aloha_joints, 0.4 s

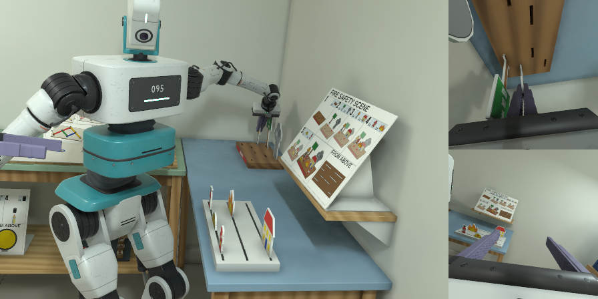R joints -30 34 79 113 -45 91 -63, 276 -421 344, 70 71 -7, 71 -68 21, 128. L joints 80 112 -109 49 -106 64 -95, -62 911 113, -43 40 -81, -68 -73 0, 4. Torso joints 326. Base. Camera 1070 -884 639, -57 77 -29, 78 62 9
[1.402, 1.948, -1.907, 0.853, -1.846, 1.111, -1.664, 0.03, -0.529, 0.586, 1.378, 1.981, -0.790, 1.591, -1.103, 1.00, 0.326, 0.000, 0.000, 0.000]

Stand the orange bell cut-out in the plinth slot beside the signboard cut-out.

[1.402, 1.946, -1.908, 0.851, -1.844, 1.111, -1.664, 0.18, -0.529, 0.586, 1.378, 1.981, -0.790, 1.591, -1.103, 1.00, 0.326, 0.000, 0.000, 0.000]
